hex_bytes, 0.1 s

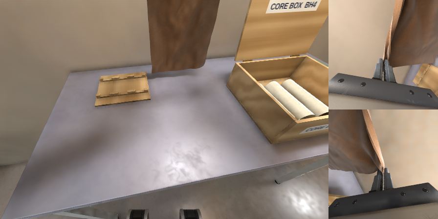R 187 -36 578, -16 47 87, -8 -88 46, 5. L -25 -36 539, -16 47 87, 8 88 -46, 6. Base. Head 0 49. Camera 397, 0 75 66, 100 0 0

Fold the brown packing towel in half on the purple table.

8047F6809800800800F7C80180C806800800800EF6800800800800800
